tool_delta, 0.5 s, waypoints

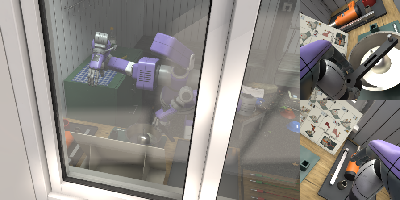R -246 785 1502, 0 100 0, -22 0 -98, 96, tips 15 -12 123, 21 106 124, 4 106 125, -13 107 122. L 103 925 1275, 0 100 -2, 98 0 17, 25, tips 15 -26 124, 21 -65 126, 4 -65 125, -12 -59 122. Base. Camera 1087, 2 51 86, 100 -5 0

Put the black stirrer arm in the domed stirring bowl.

R500500500 L539453500501500545485t500489497i499507498m500505499r500500500 B500500500
